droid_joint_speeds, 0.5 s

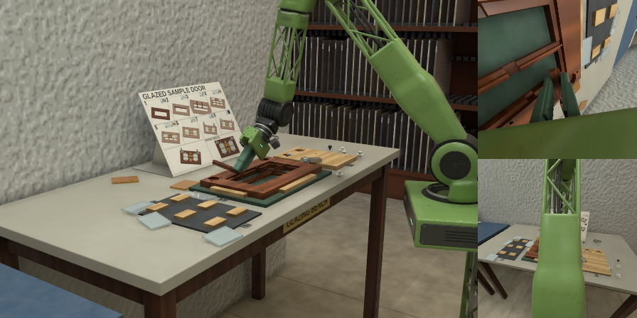R joints 13 34 136 -77 -41 91, 694 14 32, 41 56 -72, 24 70 68, 14. Torso joints 558. Base. Camera 364 1616 497, 19 -95 -25, -98 -20 0

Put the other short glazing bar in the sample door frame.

[0.09, 0.10, -0.09, -0.38, -0.31, 0.33, 0.91, 0.000, 0.000, 0.000, 0.000]
